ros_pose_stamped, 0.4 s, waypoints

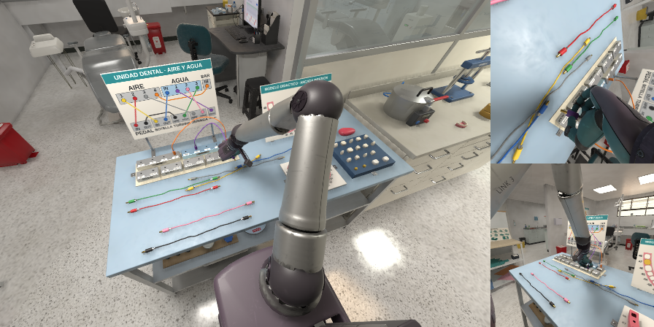R 623 -27 913, 49 -43 -76, 12 90 -43, 1, tips 18 36 105, 18 58 107, 6 45 63, -10 43 56, -22 42 50. Base. Camera 15 128 1607, 60 -21 -77, -33 -94 0
pose: {position: {x: 0.6232, y: -0.0266, z: 0.9128}, orientation: {x: -0.002, y: 0.939, z: -0.229, w: 0.258}}
gripper: {position: 0.0006}
thumb: {thumb_x: 0.0181, thumb_y: 0.0358, thumb_z: 0.1054}
index: {index_x: 0.0184, index_y: 0.0576, index_z: 0.1072}
middle: {middle_x: 0.0064, middle_y: 0.0452, middle_z: 0.0625}
ring: {ring_x: -0.0098, ring_y: 0.0433, ring_z: 0.0557}
little: {little_x: -0.0216, little_y: 0.0421, little_z: 0.0502}
base: {forward: 0.0000, left: 0.0000, turn_left: 0.000}

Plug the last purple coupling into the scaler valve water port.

pose: {position: {x: 0.6820, y: -0.0255, z: 0.9123}, orientation: {x: 0.133, y: 0.846, z: -0.113, w: 0.503}}
gripper: {position: 0.0000}
thumb: {thumb_x: 0.0209, thumb_y: 0.0533, thumb_z: 0.0956}
index: {index_x: 0.0224, index_y: 0.0416, index_z: 0.0964}
middle: {middle_x: 0.0064, middle_y: 0.0444, middle_z: 0.0630}
ring: {ring_x: -0.0099, ring_y: 0.0434, ring_z: 0.0556}
little: {little_x: -0.0213, little_y: 0.0413, little_z: 0.0508}
